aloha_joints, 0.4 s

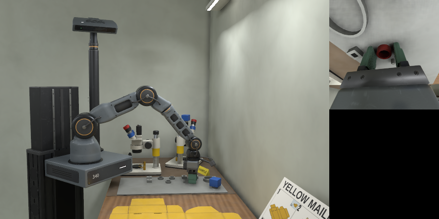R joints -46 58 83 0 39 23, 421 379 821, 0 0 -100, 40 -92 0, 45. Torso joints 546. Base. Camera 1137 -913 1306, -57 82 -9, 82 57 1
[-0.809, 1.006, 1.452, 0.005, 0.686, 0.393, 0.48, 0.546, 0.000, 0.000, 0.000]

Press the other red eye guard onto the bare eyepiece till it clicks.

[-0.809, 1.006, 1.452, 0.005, 0.686, 0.394, 0.03, 0.546, 0.000, 0.000, 0.000]
